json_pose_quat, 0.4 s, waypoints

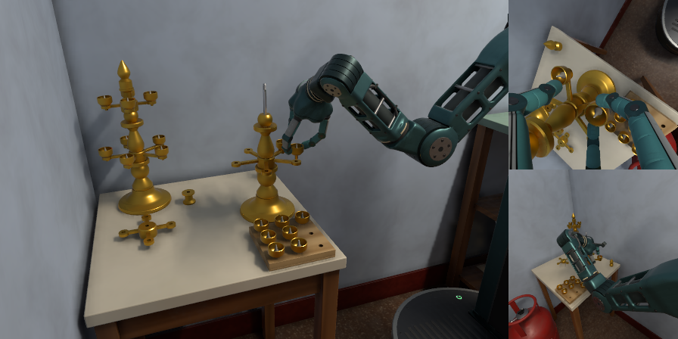R 536 -184 919, 7 -39 -92, -1 92 -40, 56, tips 0 -56 152, 11 7 153, -35 20 153. Base. Camera 890 656 1252, -25 -88 -41, -96 28 -3
{"arm": {"position": [0.536, -0.184, 0.919], "rotation": [0.034, -0.010, 0.979, -0.202], "gripper": 0.056, "thumb": [0.000, -0.056, 0.152], "index": [0.011, 0.007, 0.153], "middle": [-0.035, 0.020, 0.153]}, "base": [0.000, 0.000, 0.000]}

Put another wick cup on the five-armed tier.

{"arm": {"position": [0.535, -0.186, 0.902], "rotation": [0.035, -0.012, 0.978, -0.204], "gripper": 0.042, "thumb": [0.000, -0.056, 0.153], "index": [0.010, 0.005, 0.153], "middle": [-0.032, 0.018, 0.153]}}
